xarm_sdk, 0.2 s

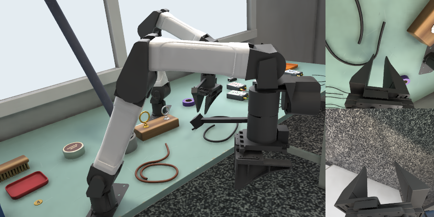R 399 -298 120, -5 -3 -100, -3 100 -3, 75. L 260 211 51, -9 4 -100, -92 39 10, 30. Camera 407 -840 504, -26 89 -37, 97 23 -12
right.set_servo_cartesian([398.6, -297.9, 120.0, -178.2, -2.9, -178.5])
right.set_gripper_position(850)
left.set_servo_cartesian([260.1, 210.7, 51.2, 174.4, -0.2, -113.1])
left.set_gripper_position(340)

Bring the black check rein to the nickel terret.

left.set_servo_cartesian([261.3, 209.8, 41.2, 176.0, 0.0, -113.1])
